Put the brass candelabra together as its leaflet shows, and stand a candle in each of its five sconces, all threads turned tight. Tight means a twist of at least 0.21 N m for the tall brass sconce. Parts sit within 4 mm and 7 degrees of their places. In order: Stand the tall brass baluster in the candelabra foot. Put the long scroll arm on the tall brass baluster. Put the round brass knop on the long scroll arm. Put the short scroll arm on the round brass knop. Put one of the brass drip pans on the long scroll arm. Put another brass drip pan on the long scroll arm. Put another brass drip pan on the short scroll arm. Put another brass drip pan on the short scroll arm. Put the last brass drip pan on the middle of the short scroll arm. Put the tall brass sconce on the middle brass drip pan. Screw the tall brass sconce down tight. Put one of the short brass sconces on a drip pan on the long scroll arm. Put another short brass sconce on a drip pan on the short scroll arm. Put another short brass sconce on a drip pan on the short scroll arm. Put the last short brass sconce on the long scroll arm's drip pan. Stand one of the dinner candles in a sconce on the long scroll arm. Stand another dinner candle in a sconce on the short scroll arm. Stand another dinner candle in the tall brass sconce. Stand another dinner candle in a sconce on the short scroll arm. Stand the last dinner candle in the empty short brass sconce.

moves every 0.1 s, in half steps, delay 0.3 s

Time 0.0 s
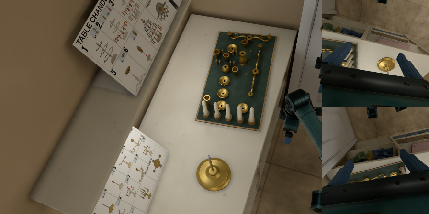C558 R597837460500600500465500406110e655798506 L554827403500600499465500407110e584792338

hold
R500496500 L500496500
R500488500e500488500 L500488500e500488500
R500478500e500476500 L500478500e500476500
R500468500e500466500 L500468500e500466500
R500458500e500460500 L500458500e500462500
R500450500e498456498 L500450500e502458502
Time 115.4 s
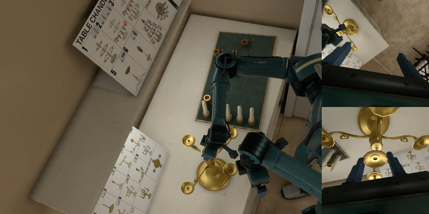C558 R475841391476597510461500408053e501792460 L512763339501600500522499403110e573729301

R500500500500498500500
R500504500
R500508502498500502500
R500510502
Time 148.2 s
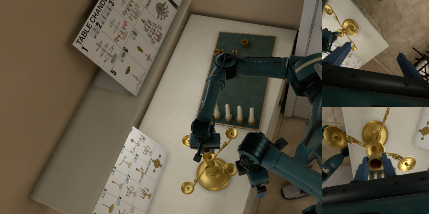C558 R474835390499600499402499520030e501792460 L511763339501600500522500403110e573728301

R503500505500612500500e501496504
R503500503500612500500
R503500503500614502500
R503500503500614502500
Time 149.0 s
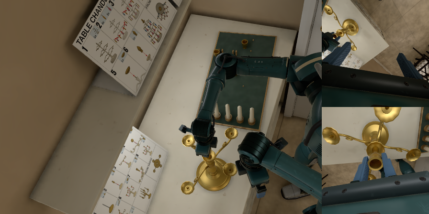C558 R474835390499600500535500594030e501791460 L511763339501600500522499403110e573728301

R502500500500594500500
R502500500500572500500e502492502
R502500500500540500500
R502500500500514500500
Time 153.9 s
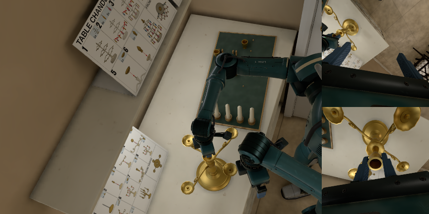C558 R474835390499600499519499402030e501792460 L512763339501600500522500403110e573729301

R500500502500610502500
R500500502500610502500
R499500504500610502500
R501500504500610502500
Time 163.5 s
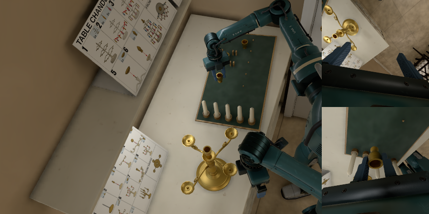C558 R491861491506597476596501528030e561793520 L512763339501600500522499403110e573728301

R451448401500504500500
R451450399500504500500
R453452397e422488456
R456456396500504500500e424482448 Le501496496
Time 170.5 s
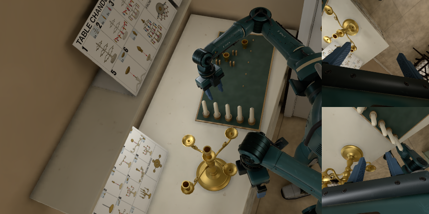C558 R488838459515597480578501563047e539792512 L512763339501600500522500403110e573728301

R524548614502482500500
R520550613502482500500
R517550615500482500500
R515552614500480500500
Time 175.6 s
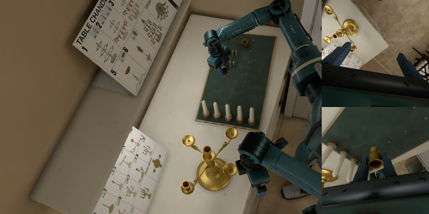C558 R498863500518597483567500574031e561792520 L512763339501600500522499403110e573728301

R461450389498524500500
R459454390498524500500e434500475 Le500500502
R457454392498524500500
R452454393500524500500
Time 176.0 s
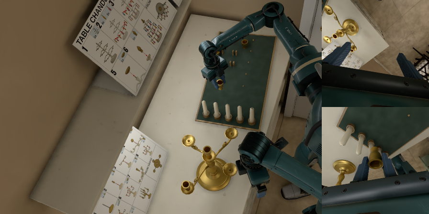C558 R491852475515597480579501561031e553793518 L512763339501600500522499403110e573728301

R450458393500524500500
R446458394500524500500
R441460397498526500500
R439460398498526502500
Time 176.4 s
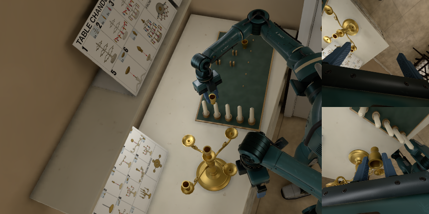C558 R481842450511597477589501546031e537793511 L512763339501600500522499403110e573728301

R436466400500524502500e431476423
R436470402500522502500
R440476413500520502500
R446486429500518502500
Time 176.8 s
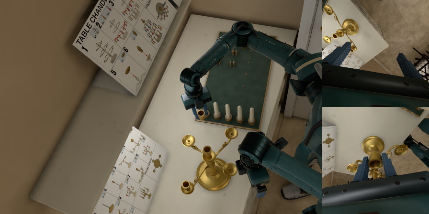C558 R469833427507596474596501528031e520791497 L512763339501600500522499403110e573728301

R462500450500514502500
R476510470500508500500
R489510487
hold
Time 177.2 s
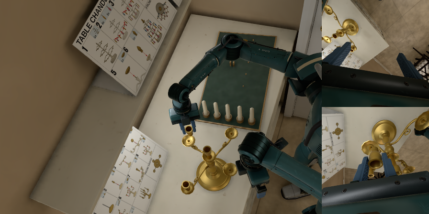C558 R458829411503597474599501515031e508787479 L512763339501600500522499403110e573728301

R500500502498500502500
hold
R500500500500500500500
hold
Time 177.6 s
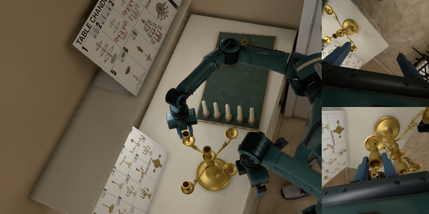C558 R454831406502597474599501512031e505787474 L512763339501600500522499403110e573728301

R500504500
R500508500502500498500
R502510500
R500510500
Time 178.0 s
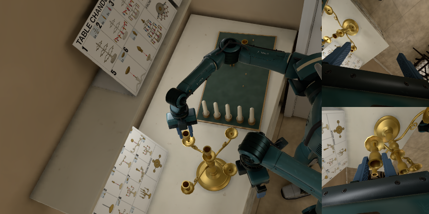C558 R454831407502596474599501512031e506788475 L512763339501600500522500403110e573728301

R500510500
R500510500
R500510500
R500510502
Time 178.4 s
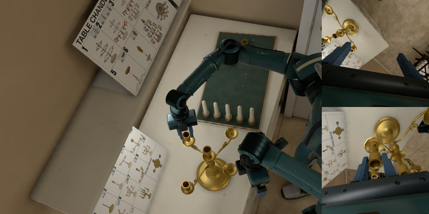C558 R454833407502597475599501512031e505788474 L512763339501600500522500403110e573728301

R500510502
R500510500
R500510500
R500508500
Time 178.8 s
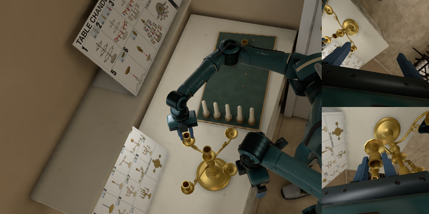C558 R454835407502597475599500512031e505789474 L512763339501600500522500403110e573728301

R500504500
hold
hold
R500500500500500500512
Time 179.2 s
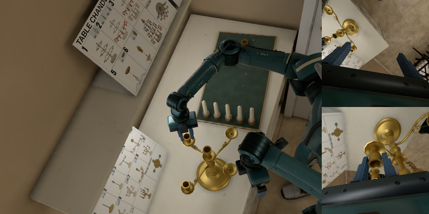C558 R454837407502597475599501512031e505790475 L512763339501600500522500403110e573728301

hold
hold
hold
R502490502
R500468508
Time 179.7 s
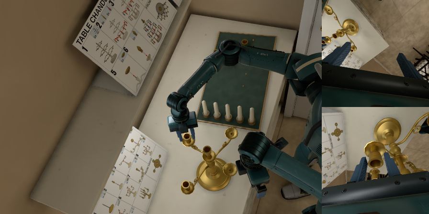C558 R454837407502597475599501512043e505790475 L512763339501600500522500403110e573728301

R505454522
R514454538502496500500
R529468562506492501505
R544488586508490500500
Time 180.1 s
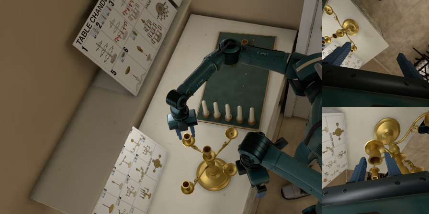C558 R454833408502597475599501512043e506789475 L512763339501600500522500403110e573728301

R554508604510488500500
R555518611510488502500
R555526611510488502500
R556530609512486501500
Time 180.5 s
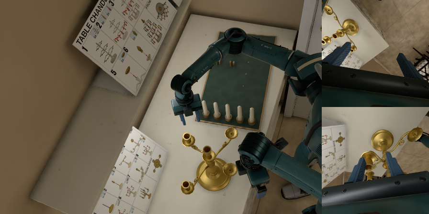C558 R460827421503598478599501516048e511787485 L512763339501600500522500403110e573728301

R558534607512486501500
R556536607510488502500
R554536606510488502500
R554538606510488502500
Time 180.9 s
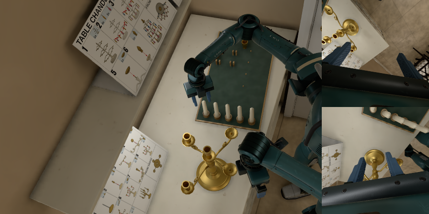C558 R474833448502599488596501527048e526789503 L512763339501600500522500403110e573728301

R552540604510488502500
R554542604512488503500
R552542604512486503500
R552542604509486504500
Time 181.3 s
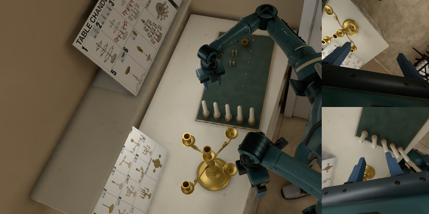C558 R486842472501600495593501536048e545792515 L512763339501600500522500403110e573728301

R552542604509488504500e592502512 Le500500498
R552542604509488504500e585502505
R551544602509488504500e580498501
R552546604509488504500e574498498
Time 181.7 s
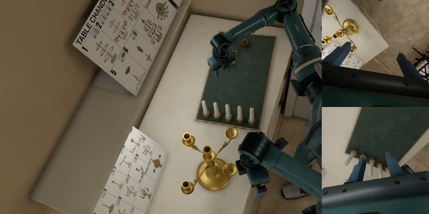C558 R496850492498600501589501545048e566792521 L512763339501600500522500403110e573728301

R551546604509488506500
R549546601509488506500
R551546602509488506500
R551546600509488506500e543502491
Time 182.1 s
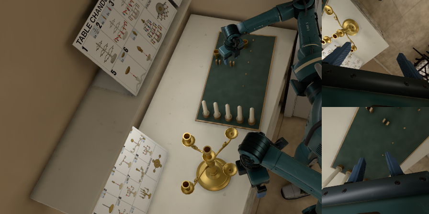C558 R508861518494599509584501554048e584793521 L512763339501600500522500403110e573728301

R549548599509488506500e534510493
R548550599509488506500e524510495
R543546592509490506500e515512495 Le500500500
R538540578507492506500
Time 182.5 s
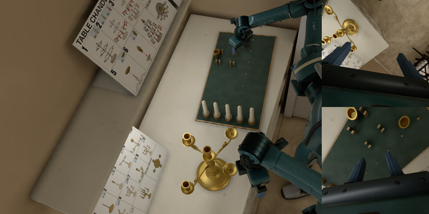C558 R519871540489598514579500562048e595792520 L512763339501600500522500403110e573728301

R530534560505494505500
R517528541503496503500
R507518524502496500500
R502506509502498500500
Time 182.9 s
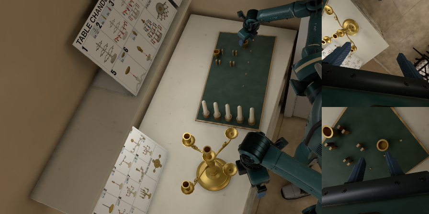C558 R529881559483597518574500567048e598795519 L512763339501600500522500403110e573728301

hold
hold
R500500500
R497512503
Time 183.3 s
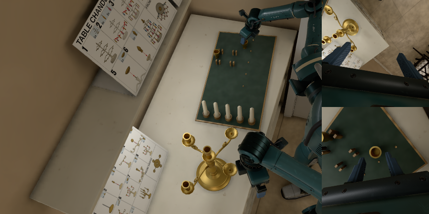C558 R530884564482596519573500569048e597796519 L512763339501600500522500403110e573728301

R494530507
R490538508500502500500
R492536506
R495530505e483516502
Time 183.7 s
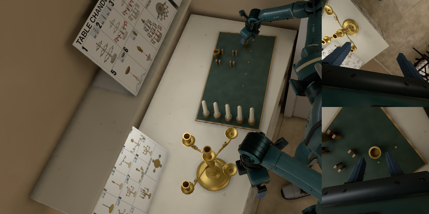C558 R530886564482596520573500569048e597796519 L512763339501600500522500403110e573728301

R497522503
R497514503
R497512503
R498510502
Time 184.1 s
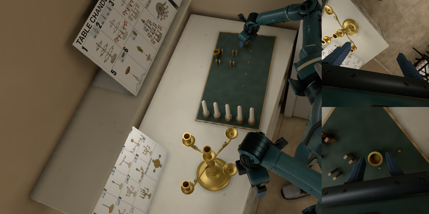C558 R529894566482596520573500568048e592799520 L512763339501600500522500403110e573728301

hold
R500500500
R500498500500500500460
R500500500500500500460
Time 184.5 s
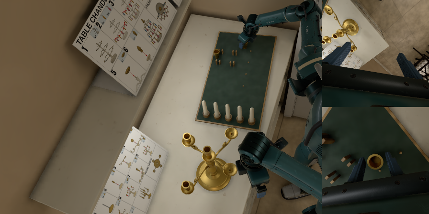C558 R528896566482596520573500568048e589801520 L512763339501600500522500403110e573728301

R500502500500500500460
R500500500500500500464
R500500500
hold
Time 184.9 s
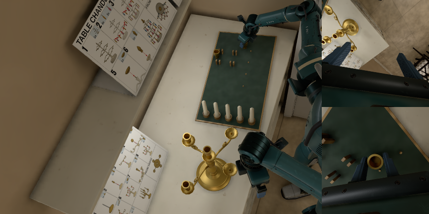C558 R528896566482596520573500568032e589801520 L512763339501600500522500403110e573728301

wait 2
R497478495
R494456488500498500500
R484442462500492500500e532480495
R470436432500488500500e528478496
R460436411500486500500e524478495
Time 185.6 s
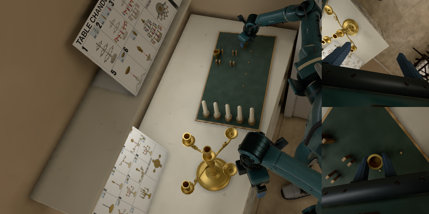C558 R528896566482596520573500568030e590800520 L512763339501600500522499403110e573728301

R457442400498484500500e515482497
R456448394498482500500e504486501
R457452390500482500500e495492503
R458454388500482500500e488496506
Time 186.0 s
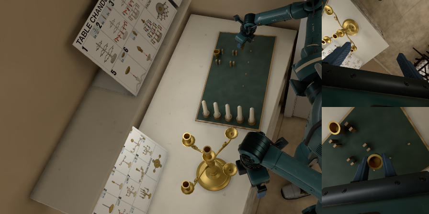C558 R522881552481596518568499574030e596795519 L512763339501600500522499403110e573728301

R459456388498482500500
R462458387498482500500
R464460385500482500500
R465460383500480500500e453506510
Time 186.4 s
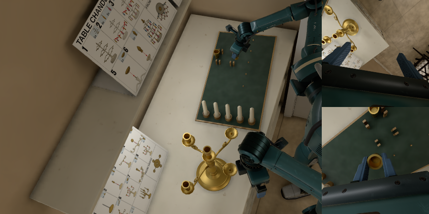C558 R513870528479596516557499582030e596793519 L512763339501600500522499403110e573728301

R467462384498480500500e442510510
R469462384498482500500e431508507
R473462383500482500500
R473464381500480502500
